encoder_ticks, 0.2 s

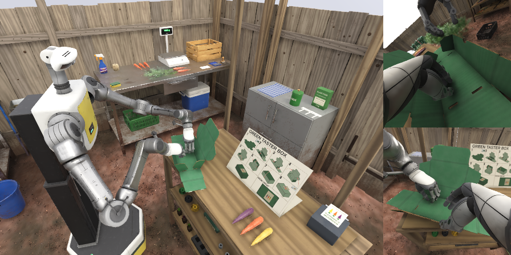R joints 21 35 -38 131 24 -75 73, 542 -85 988, -1 50 -87, 100 1 0, 39, tips 14 24 134, 25 79 136, 6 79 135, -12 80 131. L joints 45 26 -40 84 79 -71 -48, 643 32 892, 0 -11 -99, 3 99 -11, 12, tips 16 -36 134, 24 -65 135, 7 -65 135, -12 -66 131. Torso joints 811. Base. Camera 443 -1024 1822, 17 80 -57, 98 -21 0
2289,2451,1611,3540,2320,1192,2873,39,14,24,134,25,79,136,6,79,135,-12,80,131,2555,2340,1595,3004,2950,1244,1502,12,16,-36,134,24,-65,135,7,-65,135,-12,-66,131,811,0,0,2048

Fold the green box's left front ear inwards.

2302,2421,1589,3527,2297,1181,2881,40,14,23,135,25,79,136,6,79,136,-12,80,131,2547,2335,1594,2990,2954,1251,1485,26,14,-23,136,24,-65,135,7,-65,135,-12,-66,131,810,0,0,2048
